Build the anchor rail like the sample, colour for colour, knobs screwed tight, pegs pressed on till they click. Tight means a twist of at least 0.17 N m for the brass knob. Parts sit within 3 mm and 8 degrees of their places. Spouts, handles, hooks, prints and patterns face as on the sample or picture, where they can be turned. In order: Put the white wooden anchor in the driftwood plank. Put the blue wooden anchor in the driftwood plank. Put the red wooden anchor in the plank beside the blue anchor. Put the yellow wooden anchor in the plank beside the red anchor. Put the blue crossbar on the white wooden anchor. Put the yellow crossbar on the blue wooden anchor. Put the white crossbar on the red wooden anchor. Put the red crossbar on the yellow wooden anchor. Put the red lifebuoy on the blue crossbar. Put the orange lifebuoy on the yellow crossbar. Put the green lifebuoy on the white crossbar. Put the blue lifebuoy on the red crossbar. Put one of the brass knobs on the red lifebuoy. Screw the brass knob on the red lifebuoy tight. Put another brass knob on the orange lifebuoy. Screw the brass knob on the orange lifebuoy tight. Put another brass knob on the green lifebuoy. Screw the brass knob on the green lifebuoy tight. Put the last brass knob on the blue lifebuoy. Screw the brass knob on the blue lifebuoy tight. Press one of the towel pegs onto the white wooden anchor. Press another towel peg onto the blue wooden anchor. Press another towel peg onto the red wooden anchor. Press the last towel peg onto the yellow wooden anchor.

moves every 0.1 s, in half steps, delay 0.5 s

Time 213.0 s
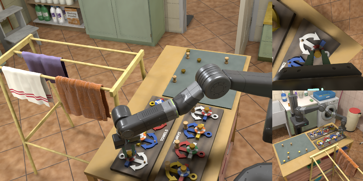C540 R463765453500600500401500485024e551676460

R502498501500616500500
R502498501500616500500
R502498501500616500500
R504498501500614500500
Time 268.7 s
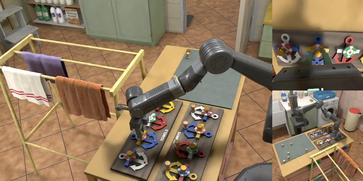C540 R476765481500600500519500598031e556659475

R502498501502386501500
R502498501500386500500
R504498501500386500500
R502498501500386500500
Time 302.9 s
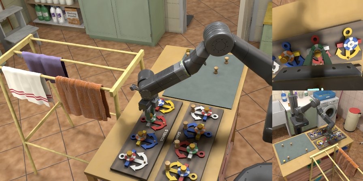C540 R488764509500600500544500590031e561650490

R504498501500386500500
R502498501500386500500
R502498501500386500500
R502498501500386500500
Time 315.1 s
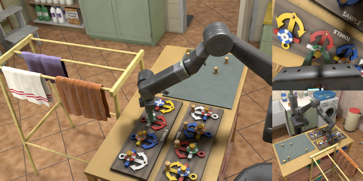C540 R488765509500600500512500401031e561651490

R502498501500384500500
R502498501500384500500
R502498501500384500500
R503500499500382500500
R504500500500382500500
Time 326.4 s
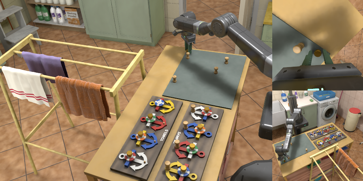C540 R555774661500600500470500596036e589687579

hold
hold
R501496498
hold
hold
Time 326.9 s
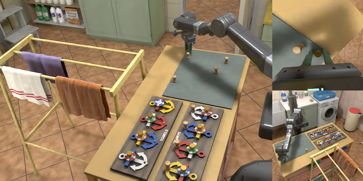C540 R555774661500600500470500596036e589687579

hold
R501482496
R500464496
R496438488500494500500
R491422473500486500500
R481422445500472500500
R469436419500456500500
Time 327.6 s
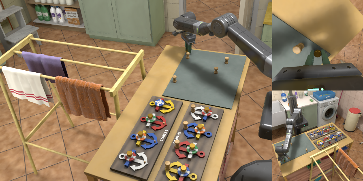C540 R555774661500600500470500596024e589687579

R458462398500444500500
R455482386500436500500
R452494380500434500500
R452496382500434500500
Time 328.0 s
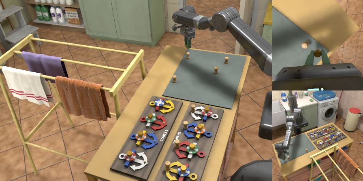C540 R553761657500600500463500593024e590678576

R452498382500434500500
R452498380498434499500
R452498380498434499500
R453498383500432500500
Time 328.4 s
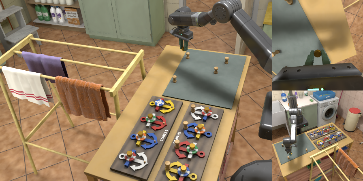C540 R544754635500600500428500569024e587659564

R453498383500432500500
R452496380500434500500
R452498380500434500500
R452498382499434502500
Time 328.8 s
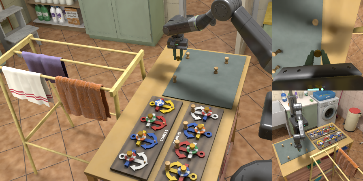C540 R533754610500600500403500526024e582648549

R453498383497434501500
R453498383498434499500
R453500383500434500500
R453500385500436500500
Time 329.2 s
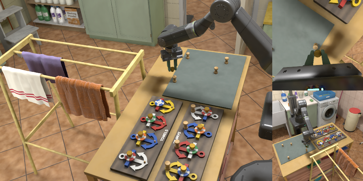C540 R522754585500600501403501476024e577641535

R457506395500440500500
R464514411497448501500
R478524440497466501500
R490528470500484500500
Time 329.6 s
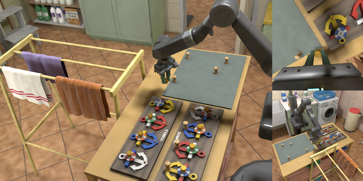C540 R511754560500600500427501432024e573639521

R497524490500494500500
R501514498
hold
hold
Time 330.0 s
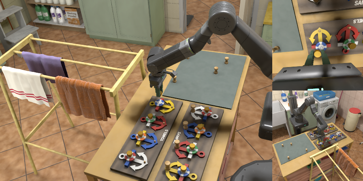C540 R501757539500600500461500408024e568640509

R502498501
hold
hold
hold
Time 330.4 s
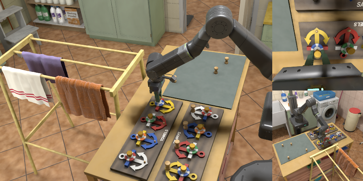C540 R500761537500600500465500406024e565643507

R502498501
R503498503
hold
hold
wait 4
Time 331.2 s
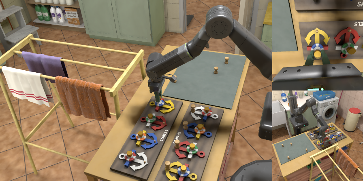C540 R501761537500600500465500406024e565643507

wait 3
R503500499
R503504499
R503506499
R503508499
R503508499
R502506501
hold
hold
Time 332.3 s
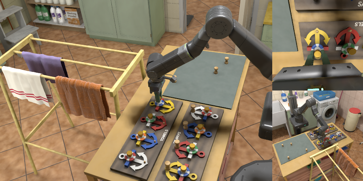C540 R501762537500600500465500406024e565643507

R500500500499546502500
R500500500499594502500
R502500501500614500500
R502500501500614500500
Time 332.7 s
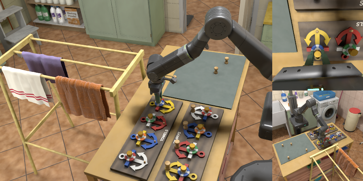C540 R501764537500600500465500406024e564644508

R502500501502614501500
R502500501500614500500
R502500501500614500500
R502500501500614500500
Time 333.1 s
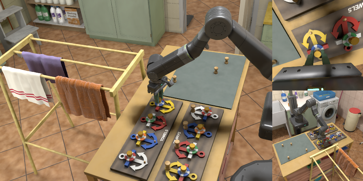C540 R501764537500600500428500430024e564644508

R502500501500614500500
R502500501500614500500
R503500499500614500500
R503500499500614500500
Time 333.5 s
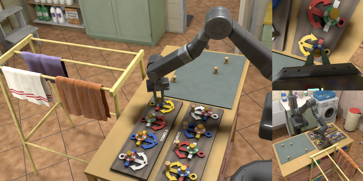C540 R501764537500600500400500508024e564644508

R503500499500614500500
R503500499500614500500
R503500499500614500500
R503500499500614500500
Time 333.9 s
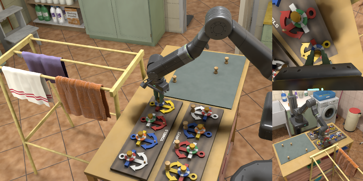C540 R501764537500600500440500580024e564644508

R503500499500614500500
R503500499500614500500
R501500498500616500500
R501500498500616500500
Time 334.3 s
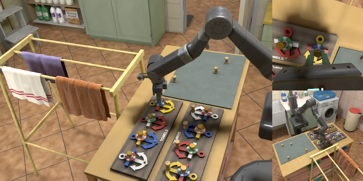C540 R501764537500600500521500598024e564644508

R501500498500614500500
R500498500500614500500
R500498500500614500500
R500500500499614502500
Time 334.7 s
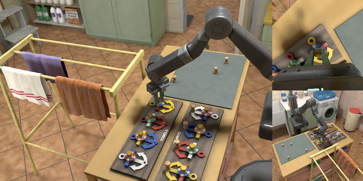C540 R501764537500600500587500549024e564644508

R500500500499614502500
R500500500500614500500
R500500500500614500500
R500500500500606500510
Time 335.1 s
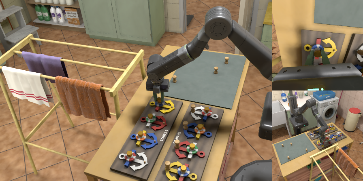C540 R501764537500600500594500466024e564644507

R500500500500566500507
R500500500501524503500
hold
R503498499500500500500
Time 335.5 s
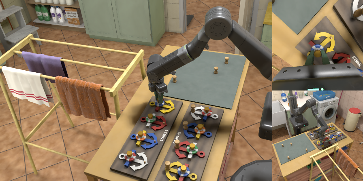C540 R501764537500600500537500407024e564644508

hold
hold
hold
R502500501500452500500
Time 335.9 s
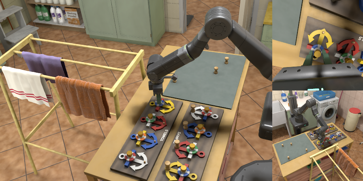C540 R501764537500600500497500400031e564644508

R502500501500406500500
R504498501500388500500
R504498501500386500500
R502498501500386500500
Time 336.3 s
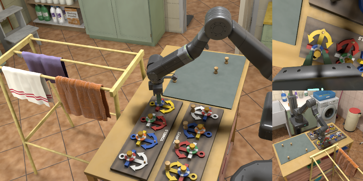C540 R501764537500600500497500400031e564644507

R502498501500386500500
R503498499500386500500
R503498499500386500500
R502498501500386500500
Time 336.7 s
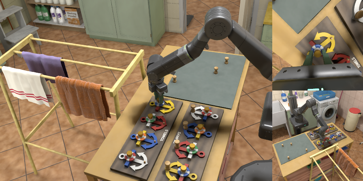C540 R501764537500600500559500419031e564644508

R502498501500386500500
R502500501500386500500
R503500499500386500500
R503498499500386500500
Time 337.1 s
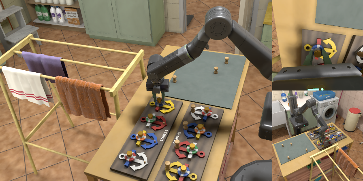C540 R501764537500600500600500490031e564644508

R502498501500386500500
R502498501500386500500
R502498501500386500500
R502498501500386500500
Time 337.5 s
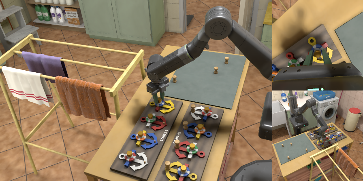C540 R501764537500600500573500569031e564644508

R502498501500386500500
R503498499500386500500
R503498499502386501500
R503500499502386501500
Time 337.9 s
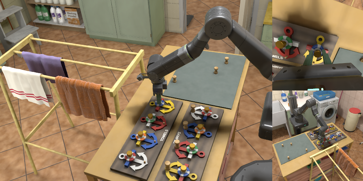C540 R501764537500600500497500600031e564644508

R502500501500386500500
R502498501500386500500
R502498501500386500500
R503498499500386500500
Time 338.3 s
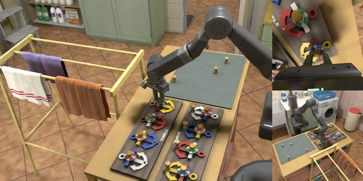C540 R501764537500600500423500563031e564644508

R502498501500386500500
R502498501500386500500
R502498501500394500488
R503498499500432500500
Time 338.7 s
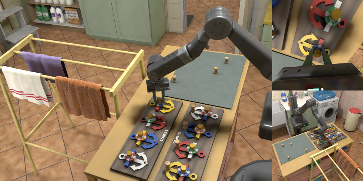C540 R501764537500600500401500484031e564644508

hold
hold
hold
hold
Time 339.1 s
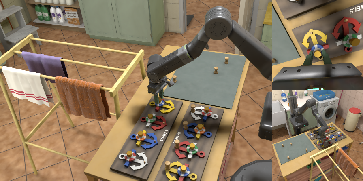C540 R501764537500600500447500415031e564644508

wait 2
R502500501499546502500
R502500501499594502500
R502500501500612500500
R502500501500614500500
R502500501500614500500
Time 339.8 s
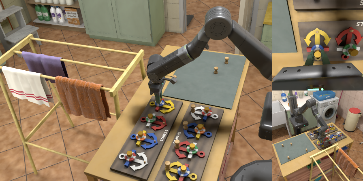C540 R501764537500600500464500407024e564644508

R502500501500614500500
R502500501500614500500
R502500501500614500500
R502500501500614500500
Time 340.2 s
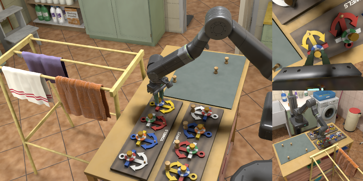C540 R501764537500600500421500439024e564644508

R502500501500614500500
R502500501500614500500
R502500501500614500500
R502500501500614500500
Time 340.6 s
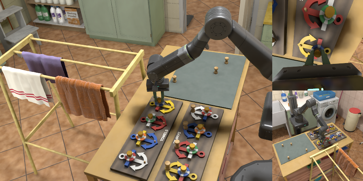C540 R501764537500600500402500519024e564644508

R502500501500614500500
R502500501500614500500
R502500501500614500500
R502500501500614500500
